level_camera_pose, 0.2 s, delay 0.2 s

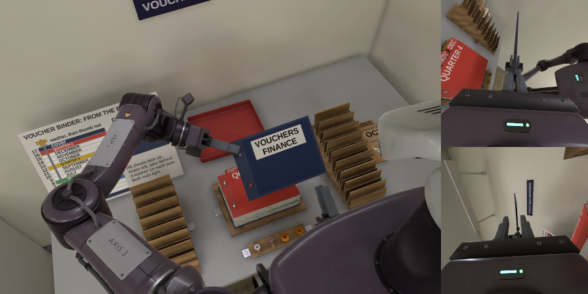R 188 822 424, -28 -57 77, -19 82 54, 25. L -30 723 498, 93 34 -16, 20 -81 -56, 4. Base. Camera 1034, -7 82 57, 100 9 0
R547705356472443577481582554025 L493681375593534484520419444004 B500500500

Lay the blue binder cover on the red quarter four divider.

L493681374593533483519418446000
